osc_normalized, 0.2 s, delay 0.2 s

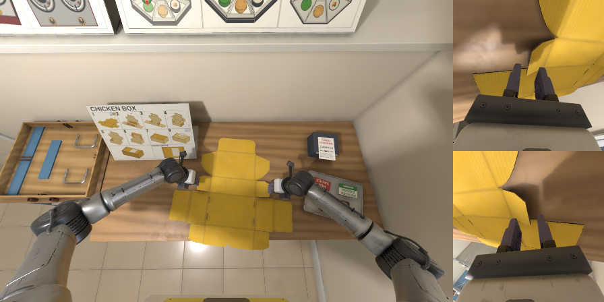R 348 -214 69, 3 31 -95, -9 -95 -31, 31. L 385 151 69, -3 -31 -95, -10 -94 31, 28. Base. Head 0 69. Camera 216 0 885, 36 0 -93, 0 -100 0

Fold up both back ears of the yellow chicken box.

[0.000, -0.012, -0.003, 0.003, 0.004, -0.002, 1.00, 0.003, 0.006, -0.002, -0.007, -0.002, 0.001, 0.97, 0.000, 0.000, 0.000, 0.000, 0.000]
